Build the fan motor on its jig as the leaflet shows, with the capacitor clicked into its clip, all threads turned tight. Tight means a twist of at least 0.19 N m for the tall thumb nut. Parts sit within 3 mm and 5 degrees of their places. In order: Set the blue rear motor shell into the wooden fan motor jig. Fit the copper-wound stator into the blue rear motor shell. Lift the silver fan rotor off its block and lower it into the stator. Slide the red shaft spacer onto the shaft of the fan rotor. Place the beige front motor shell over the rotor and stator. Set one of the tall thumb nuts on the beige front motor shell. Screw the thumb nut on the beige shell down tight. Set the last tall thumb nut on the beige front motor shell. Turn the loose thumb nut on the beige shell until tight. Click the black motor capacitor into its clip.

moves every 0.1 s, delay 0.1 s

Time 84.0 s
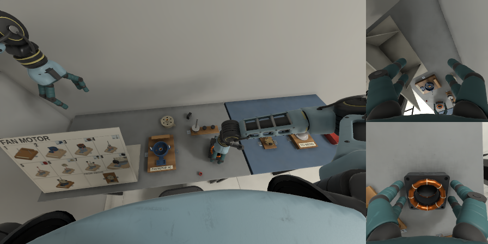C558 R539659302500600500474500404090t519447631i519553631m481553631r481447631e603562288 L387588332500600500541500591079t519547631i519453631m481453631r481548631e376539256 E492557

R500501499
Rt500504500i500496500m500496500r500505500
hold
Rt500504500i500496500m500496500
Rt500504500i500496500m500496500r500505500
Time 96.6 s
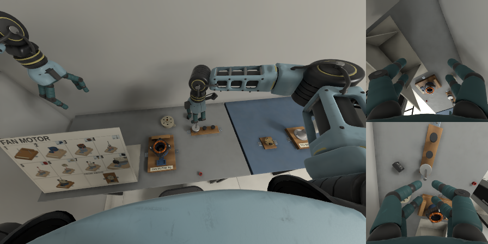C558 R509623332500600500536500407018t518483631i519517631m481517631r481483631e579552306 L387588332500600500541500591079t519547631i519453631m481453631r481548631e376539256 E492557

R501508502
R501510501
R501513500
R501516499
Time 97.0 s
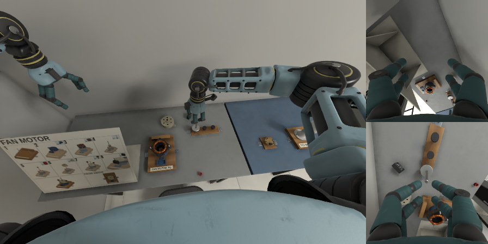C558 R509626333500600500536500407018t518483631i519517631m481517631r481483631e579554306 L387588332500600500541500591079t519547631i519453631m481453631r481548631e376539256 E492557

R501517499
R501515499
R501512499
R501507499
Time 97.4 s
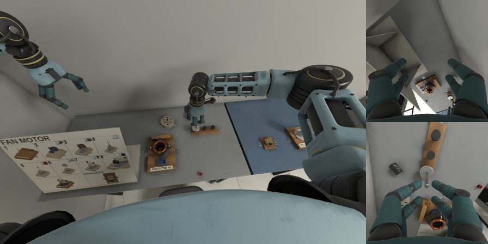C558 R509632333500600500536499407018t518483631i519517631m481517631r481483631e578556306 L387588332500600500541500591079t519547631i519453631m481453631r481548631e376539256 E492557

hold
hold
Rt500505500i500495500m500495500r500505500
hold
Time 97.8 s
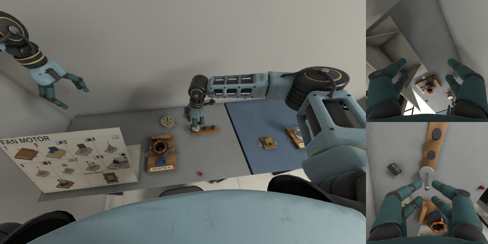C558 R509633333500600500536500407018t518483631i519517631m481517631r481483631e578557306 L387588332500600500541500591079t519547631i519453631m481453631r481548631e376539256 E492557

Rt500505500i500495500m500494500r500505500
Rt500505500i500495500m500494500r500505500
Rt500505500i500495500m500494500r500505500
Rt500505500i500495500m500494500r500505500
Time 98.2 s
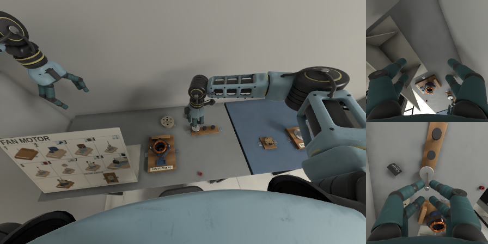C558 R509633333500600500536500407007t518488631i519512631m481511631r481488631e578557306 L387588332500600500541500591079t519547631i519453631m481453631r481548631e376539256 E492557

Rt500500499i500500499m500495500r500505500
Rt500504498i500494497m500496498r500504498
Rt500509496i500485493m500489494r500511494
Rt500515493i500478489m500481488r500519489
Rt500516492i500476487m500480487r500520488
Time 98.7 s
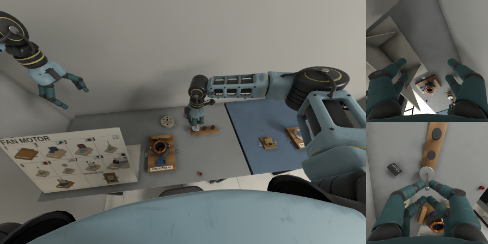C558 R509633333500600500536500407003t518491631i519510631m481505631r481494630e578557306 L387588332500600500541500591079t519547631i519453631m481453631r481548631e376539256 E492557

R501496499i500477488
R501494499m500481489
Rt500514493
hold
R501497499
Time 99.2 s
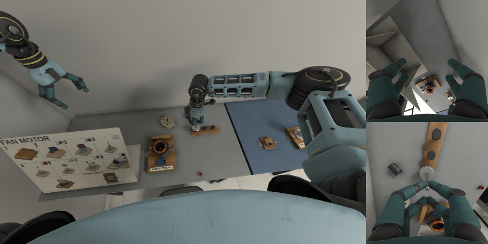C558 R509632333500600500536500407002t518492631i519510631m481505630r481494630e578556306 L387588332500600500541500591079t519547631i519453631m481453631r481548631e376539256 E492557

hold
hold
R500498499
R500495499
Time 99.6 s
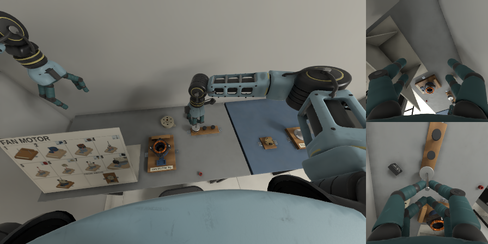C558 R509632333500600500536500407002t518492631i519510631m481505630r481494630e578556306 L387588332500600500541500591079t519547631i519453631m481453631r481548631e376539256 E492557

R500489499
R501484498
R501482499
R496479495
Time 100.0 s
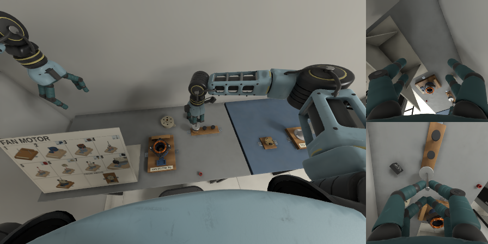C558 R509628333500600500536500407002t518492631i519510631m481505630r481494630e579555306 L387588332500600500541500591079t519547631i519453631m481453631r481548631e376539256 E492557

R486475489
R473472481
R460474473
R451478467
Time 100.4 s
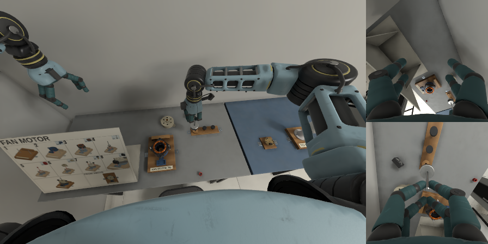C558 R504621329500600500536500407002t518492631i519510631m481505630r481494630e577552306 L387588332500600500541500591079t519547631i519453631m481453631r481548631e375539256 E492557

R446481463
R445483462
R445485461e449493506
R445486461e447493503
